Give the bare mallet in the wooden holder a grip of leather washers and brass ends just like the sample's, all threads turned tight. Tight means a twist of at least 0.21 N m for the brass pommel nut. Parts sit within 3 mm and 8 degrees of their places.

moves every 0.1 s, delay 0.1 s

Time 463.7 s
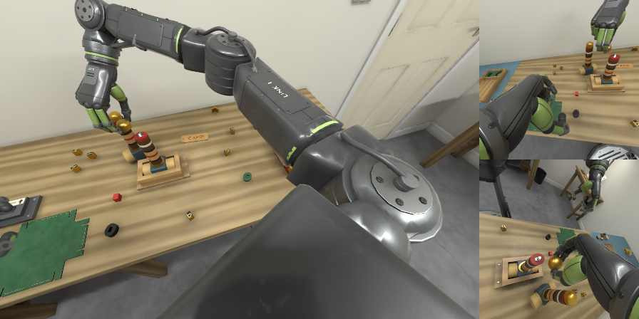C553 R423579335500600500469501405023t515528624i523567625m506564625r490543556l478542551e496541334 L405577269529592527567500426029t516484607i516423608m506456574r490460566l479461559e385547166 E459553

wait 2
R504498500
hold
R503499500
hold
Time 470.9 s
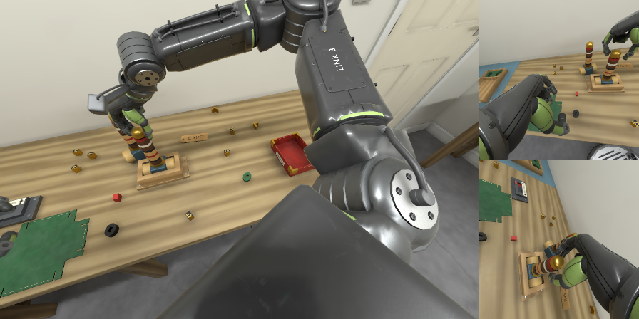C553 R433584333500600500404500527042t515518624i523575625m506575625r490541566l479539560e529524343 L405577269529592527567500426029t516484607i516423608m506456574r490460566l479461559e384547166 E459553

R501499500499463500500
R501499500500462500500e494518504
R501500500500461501500
R500499500500458501500
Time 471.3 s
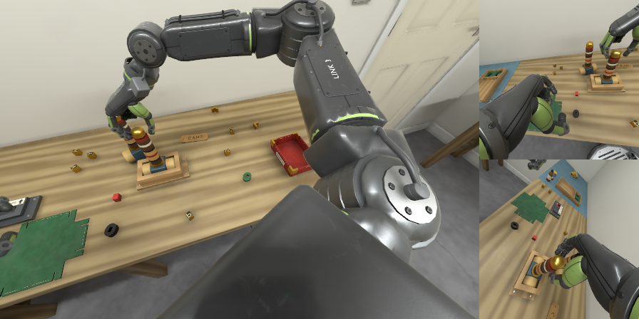C553 R433584333501600500404500471042t515518624i523575625m506575625r490541566l479539560e530532346 L405577269529592527567500426029t516484607i516423608m506456574r490460566l479461559e384547166 E459553

R500500499500453500500
R500499499500449500500e457516493
R500499499500446501500
R500499499500445501500e443503479
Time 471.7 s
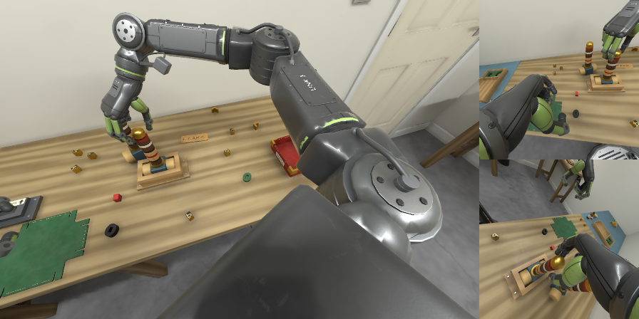C553 R433585333500600500447500415042t515518624i523575625m506575625r490541566l479539560e518542345 L405577269529592527567500426029t516484607i516423608m506456574r490460566l479461559e384548166 E459553

R501500498501445500500
R501498498501452500500
R502498499501472500500
R502499500501491500500
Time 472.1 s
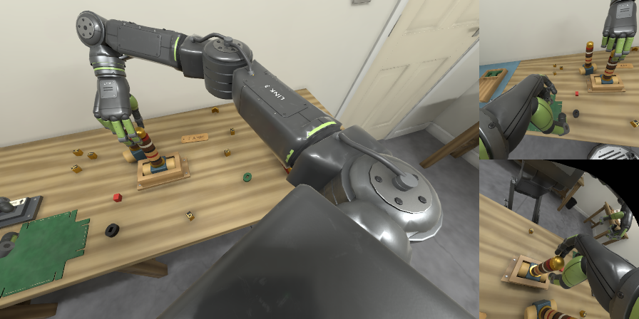C553 R432585332500600499518499402042t515518624i523575625m506575625r490541566l479539560e495543334 L405577269529592527567500426029t516484607i516423608m506456574r490460566l479461559e385547166 E459553

R503499502
hold
hold
hold
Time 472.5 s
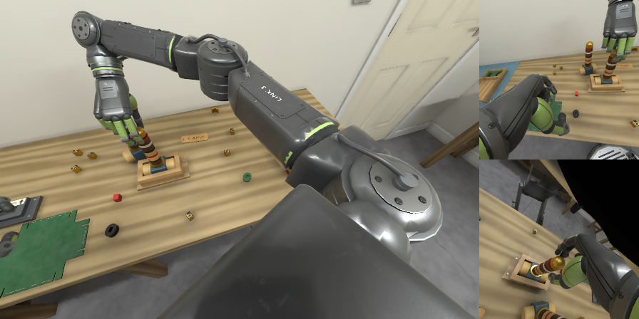C553 R433585332500600499521499402042t515518624i523575625m506575625r490541566l479539560e493543332 L405577269529592527567500426029t516484607i516423608m506456574r490460566l479461559e384547166 E459553

R500499499
hold
hold
Rt500503500i500498500m500497500
Rt500505500i500496500m500495500
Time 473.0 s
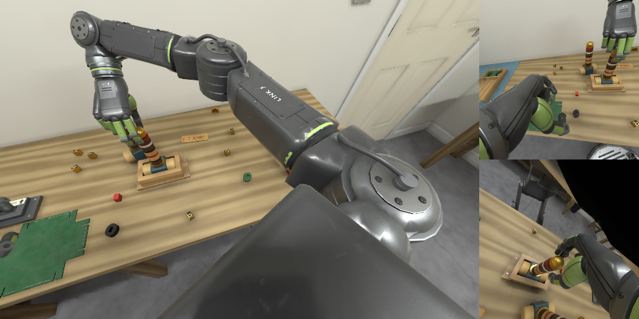C553 R432585332500600500521500402042t515518624i523575625m506575625r490541566l479539560e492543332 L405577269529592527567500426029t516484607i516423608m506456574r490460566l479461559e385547166 E459553

Rt500505500i500496500m500495500
Rt500505500i500496500m500495500
Rt500504500i500496500m500495500
Rt500504500i500496500m500495500
